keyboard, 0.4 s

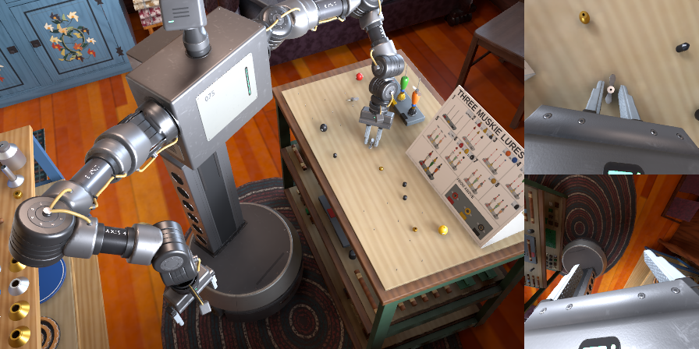R -266 1114 449, 0 100 0, -64 0 -77, 110. L 279 1328 1121, -15 93 -35, -92 0 39, 27. Base. Camera 1355, -7 80 60, 100 9 0

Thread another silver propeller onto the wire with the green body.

L> w1 x26
